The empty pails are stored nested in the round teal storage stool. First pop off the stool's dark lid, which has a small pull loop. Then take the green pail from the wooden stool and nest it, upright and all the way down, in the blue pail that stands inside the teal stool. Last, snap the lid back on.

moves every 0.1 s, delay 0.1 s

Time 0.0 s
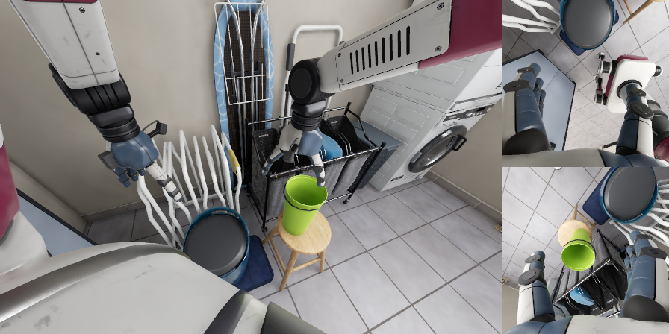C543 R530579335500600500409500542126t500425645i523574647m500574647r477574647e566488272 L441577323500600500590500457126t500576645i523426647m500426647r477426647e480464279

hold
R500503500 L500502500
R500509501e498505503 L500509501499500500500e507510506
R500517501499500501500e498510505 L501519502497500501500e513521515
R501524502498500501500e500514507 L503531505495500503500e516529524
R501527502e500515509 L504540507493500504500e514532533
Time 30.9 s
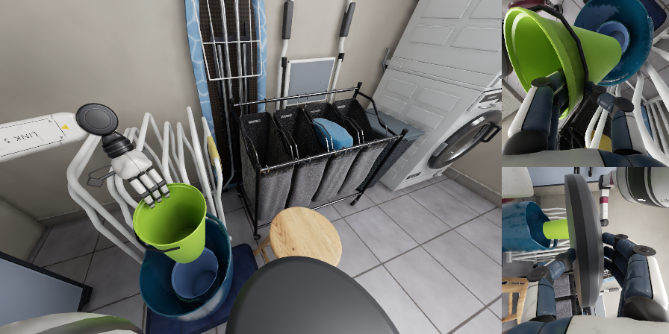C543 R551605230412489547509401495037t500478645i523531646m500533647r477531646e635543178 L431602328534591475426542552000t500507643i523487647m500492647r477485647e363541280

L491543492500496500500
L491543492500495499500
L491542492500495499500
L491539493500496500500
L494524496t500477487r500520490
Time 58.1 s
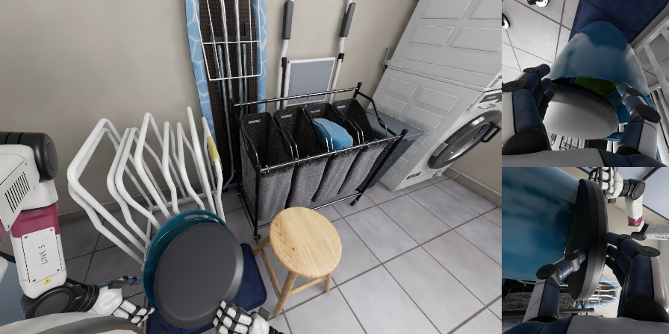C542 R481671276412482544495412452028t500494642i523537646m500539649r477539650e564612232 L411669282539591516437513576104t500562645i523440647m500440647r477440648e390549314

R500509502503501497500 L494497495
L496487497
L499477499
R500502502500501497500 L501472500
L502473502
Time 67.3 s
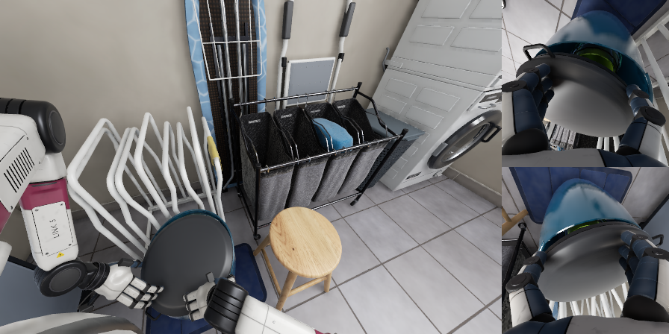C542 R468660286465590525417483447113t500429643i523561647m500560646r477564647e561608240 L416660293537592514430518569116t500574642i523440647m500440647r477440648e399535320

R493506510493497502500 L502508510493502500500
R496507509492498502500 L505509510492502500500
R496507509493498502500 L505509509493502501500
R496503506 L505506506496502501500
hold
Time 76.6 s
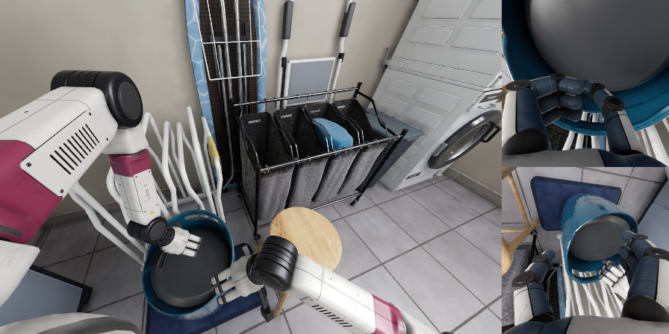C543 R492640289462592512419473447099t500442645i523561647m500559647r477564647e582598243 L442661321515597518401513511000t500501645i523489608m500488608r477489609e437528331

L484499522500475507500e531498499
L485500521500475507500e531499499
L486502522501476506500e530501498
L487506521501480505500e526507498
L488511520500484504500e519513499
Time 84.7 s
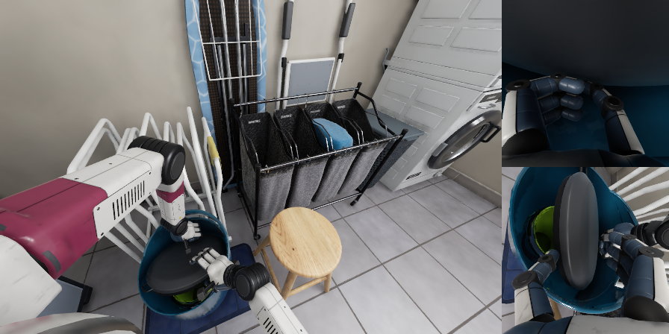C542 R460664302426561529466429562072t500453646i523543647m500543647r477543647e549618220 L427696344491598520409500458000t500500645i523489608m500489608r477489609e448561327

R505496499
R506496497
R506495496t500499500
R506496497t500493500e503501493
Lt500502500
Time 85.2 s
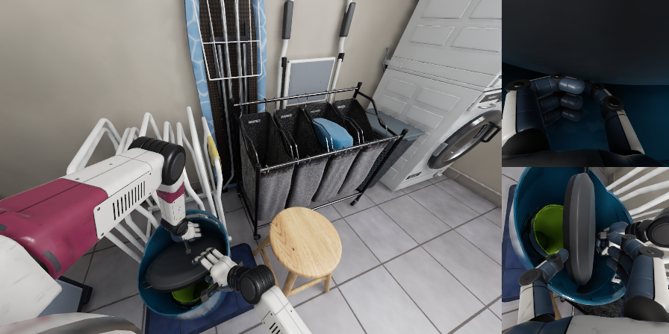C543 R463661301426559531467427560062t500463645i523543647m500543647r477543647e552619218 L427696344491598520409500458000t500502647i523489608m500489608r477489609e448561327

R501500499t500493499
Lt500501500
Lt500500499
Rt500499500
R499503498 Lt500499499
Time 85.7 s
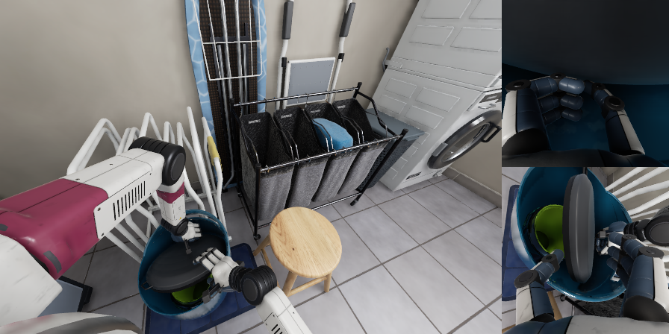C543 R464661300425559531467427560069t500456645i523543647m500543647r477543647e552619217 L427696344491598520409500458000t500502646i523489608m500489608r477489609e448562327

R499506496
R498508494
R497508494 Lt500498500
R496508496
R495508499
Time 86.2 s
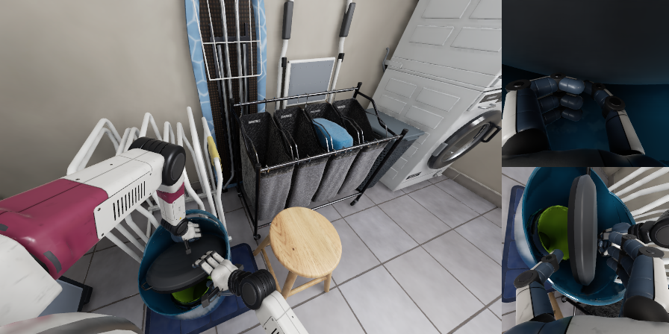C543 R463664298425559531467427560070t500455645i523543647m500543647r477543647e552619216 L427696344491598520409500458000t500501645i523489608m500489608r477489609e449562327

R492507502 Lt500498499
R491506504
R491506505
R491507506
R491507506e488498506
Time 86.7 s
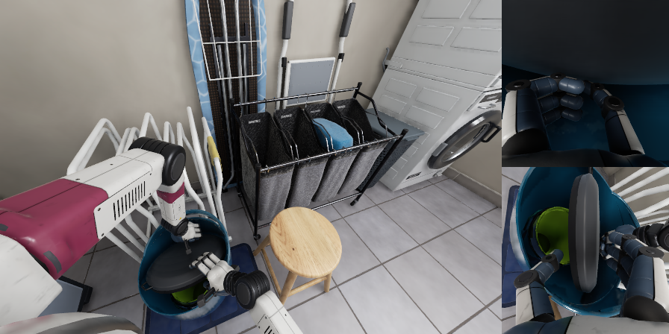C543 R459668300425559531467427560070t500455645i523543647m500543647r477543647e548618220 L427696344491598520409500458000t500500645i523489608m500489608r477489609e449562327

R491506505
R491506505
R491506506
R493505504
hold
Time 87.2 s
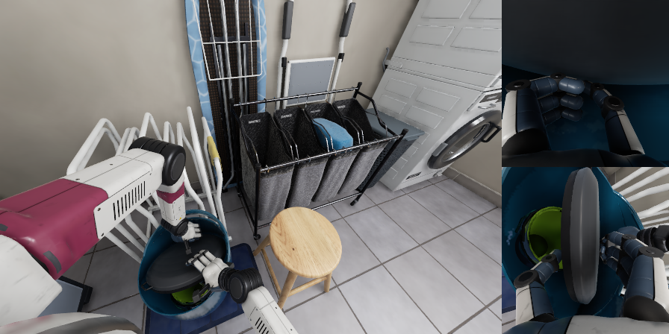C543 R454671303425559531467427560070t500455645i523543647m500543647r477543647e543617223 L427696344491598520409500458000t500500645i523489608m500489608r477489609e449562327

hold
Rt500502500i500498500m500498500r500498500
Rt500505500i500495500m500495500r500495500
hold
Rt500505500i500495500m500495500r500495500
Rt500505500i500495500m500495500r500495500
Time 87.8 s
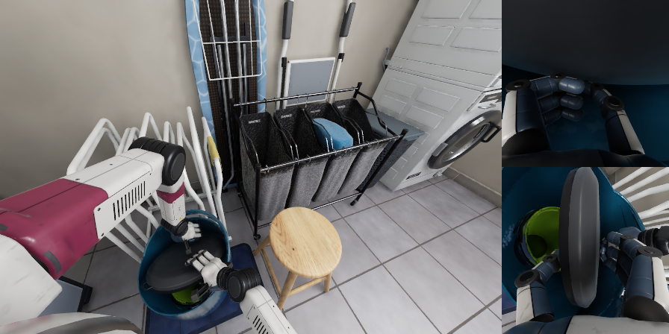C543 R453671303425559531467427560062t500459645i523539647m500539647r477539647e543617223 L427696344491598520409500458000t500500645i523489608m500489608r477489609e448562327

Rt500505500i500495500m500495500r500495500
Rt500505500i500495500m500495500r500495500
Rt500505500i500495500m500495500r500495500 Lt500500501
Rt500505500i500495500m500495500r500495500
Rt500505500i500495500m500495500r500495500
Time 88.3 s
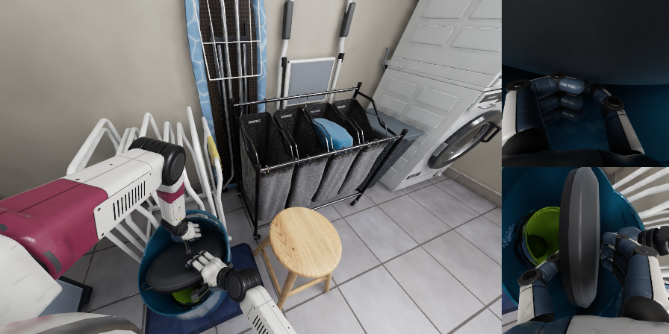C543 R453671303425559531467427560050t500465645i523532647m500532647r477532647e543617223 L427696344491598520409500458000t500499645i523489608m500489608r477489609e448562327

Rt500505500i500495500m500495500r500495500
Rt500500499i500495500m500495500r500495500
Rt500499500i500495500m500495500r500495500 Lt500501500
Ri500495500m500499500r500495500
Ri500494500r500500499
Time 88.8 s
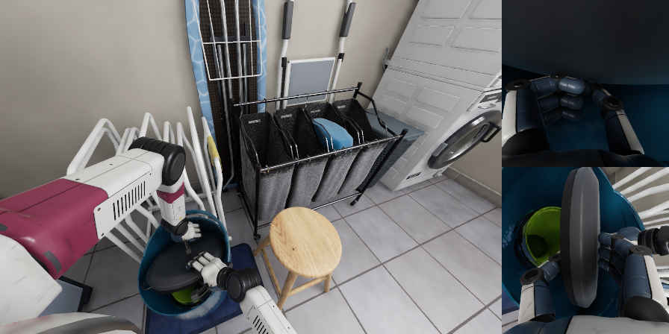C542 R453671303425559531467427560042t500466645i523526647m500526647r477526647e543617223 L427696344491598520409500458000t500499645i523489608m500489608r477489609e448562327

Rt500503500i500499500m500499500r500499500
Rt500517496i500493498m500491498r500492498 Lt500501500
Rt500529490i500487495m500485496r500485496
Rt500535486i500482494m500482494r500482494
Rr500482494 Lt500501500
Ri500481494m500481494r500481494
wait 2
L501481499
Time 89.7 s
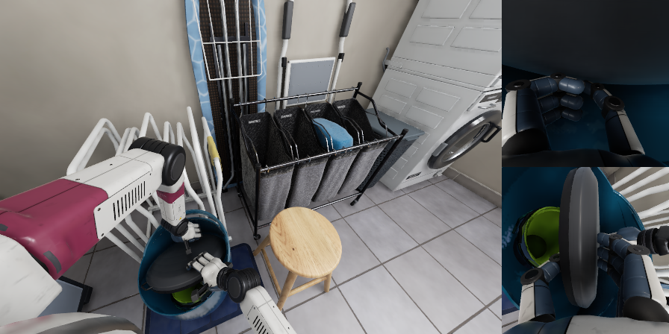C543 R453671303425559531468427560038t500469644i523524647m500524646r477524646e543617223 L427696344491598520409500458000t500500645i523489608m500489608r477489609e448562327

L501462499
L501453499
L501454498
L501454498500501500500
L500455497500502500500
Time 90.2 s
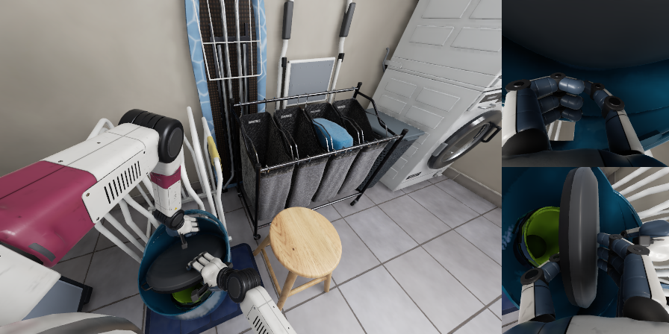C543 R453671303425558531468427560038t500469644i523524647m500524646r477524646e543617223 L428676343491598520409501458000t500500645i523489608m500489608r477489609e451540331

L497458495501508499500
L494461493501514498500e493463498
L491464491502520497500e487468498
L489466490503525497500t500499500e481471497
L488468489504527496500
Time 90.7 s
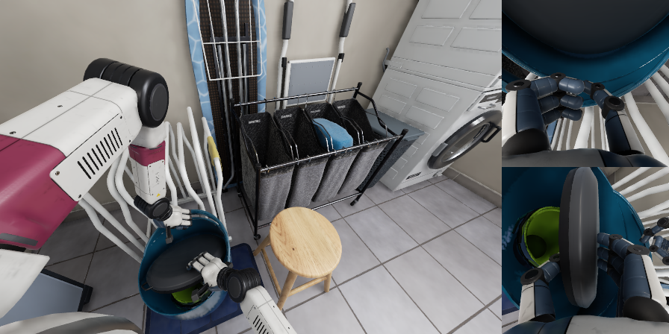C542 R453671303425558531468427560038t500469644i523524647m500524646r477524646e543617223 L425655339500597524402504481000t500500645i523489608m500489608r477489609e446521330

L488467488504527496500
L486470486503526496500
R501499499500500500500 L484473485503526496500
R502491496503499500500 L480478481503524496500e474488494
R504483492505499501500 L477483477503522497500e478495496
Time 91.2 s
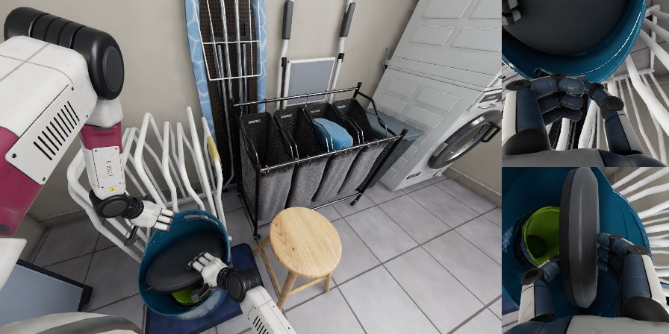C543 R454671303425558532468426559038t500469644i523524647m500524646r477524646e544617222 L418640332519595526405511529000t500500645i523489608m500489608r477489609e432509326

R505479491506499502500 L472488473503520497500e475501497
R504477491507498502500 L468492470503519497500e471507497
R504476490508498502500 L467494468502518497500
R505475488509498503500t500531488i500479492m500479493r500479493 L467495468502518497500
R506473486510498504500e515505479 L467495468502518497500
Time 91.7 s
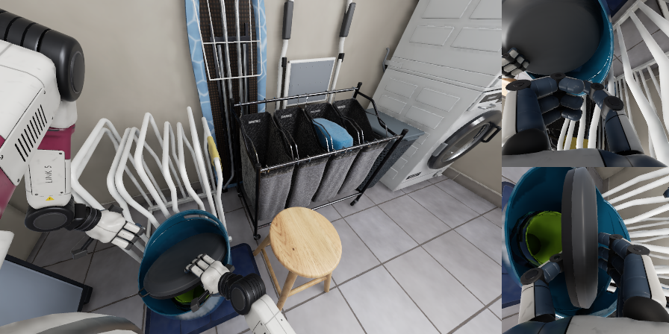C543 R456662298424554535467421551037t500470644i523525647m500525647r477525647e549619216 L405634319531592522420513559000t500500645i523489608m500489608r477489609e421511325

R506472484511498504500 L468495470502517498500
R507473483513498505500 L480496480501511499500
R509474483514498505500
R513478482515497505500
R516482482517497506500
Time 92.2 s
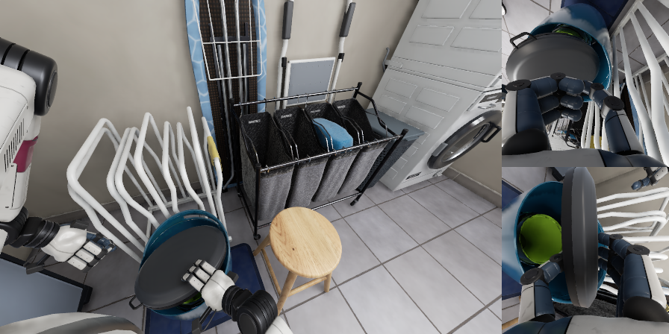C543 R460646289420542542470410532037t500470644i523525647m500525647r477525647e561621203 L393632307539591516436514576000t500500645i523489608m500489608r477489609e410515323

R521490483517497506500e542493493
R524498485516497505500e548488504 L500500500
R523503489512497504500e548484515
R518503492509498504500
R514502494508498504500
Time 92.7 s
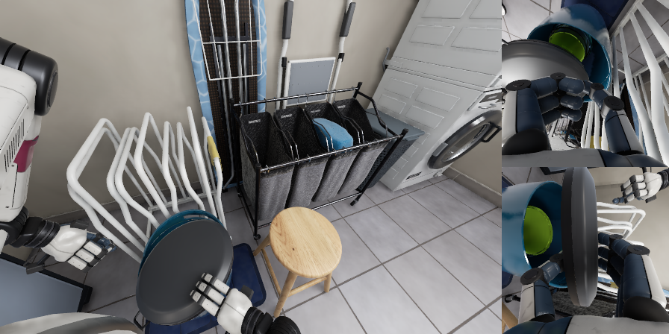C543 R471644282415525546475403508037t500470644i523525647m500525647r477525647e582615205 L393632307539591516436514576000t500500645i523489608m500489608r477489609e410515323

R515503495507499503500
R513504497e529468551
L500500500
R498496499t500530489
R498496500502499501500
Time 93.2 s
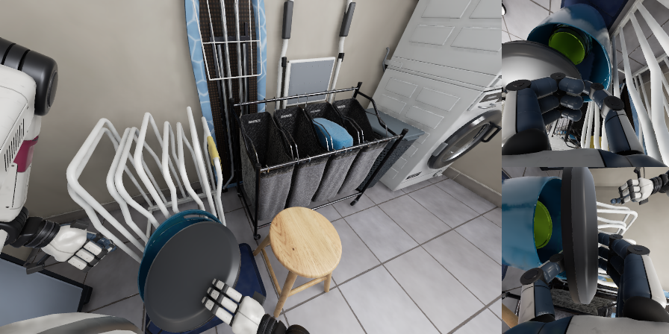C543 R477646280414521547477403501037t500470643i523525647m500525647r477524647e594605221 L393632307539591517436514576000t500500645i523489608m500489608r477489609e410515323

R498497499503500502500
R498497499
hold
hold
hold
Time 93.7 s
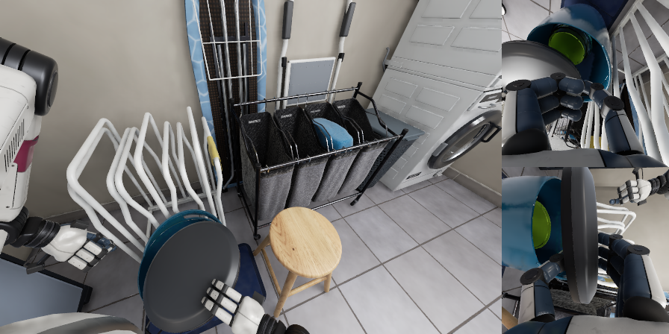C543 R476646280414520547478402500037t500470643i523525647m500525647r477524647e594604223 L393632307539591516436514576000t500500645i523489608m500489608r477489609e410515323

hold
R498496500
R498496500502500502500
hold
hold
hold
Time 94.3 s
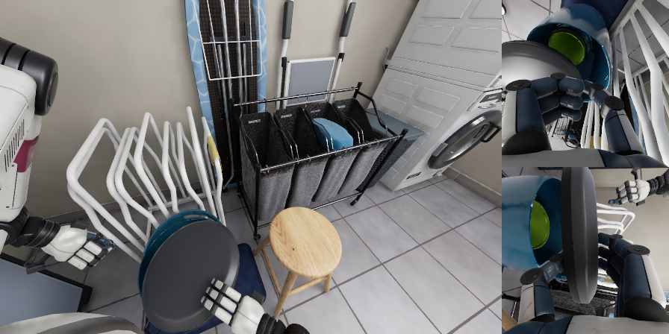C543 R476645280414519547478402499037t500470643i523525647m500525647r477524647e594604223 L393632307539591516436514576000t500500645i523489608m500489608r477489609e410515323

Lt500504502i500499504m500499504r500499504
Lt500522507i500490521m500490521r500490521
Lt500549507i500466537m500467537r500466537
Lt500561502i500450534m500450534r500450534
Lt500558495i500446518m500447518r500447518
Lt500542492m500464504
Lt500524493
